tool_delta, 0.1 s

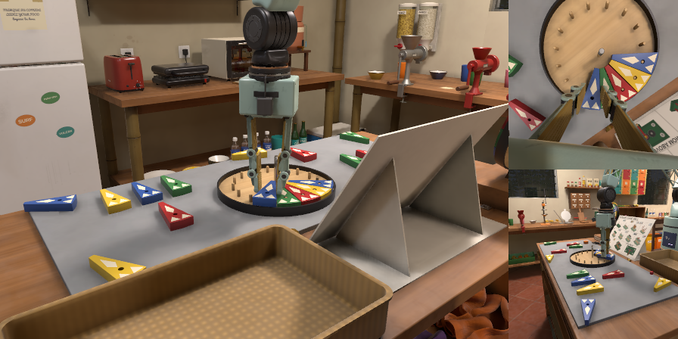R 31 359 908, 0 100 0, 98 0 -21, 39. Base. Camera 431, 0 34 94, 100 1 0

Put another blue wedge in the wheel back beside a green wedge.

R500500504500500500489 B500500500
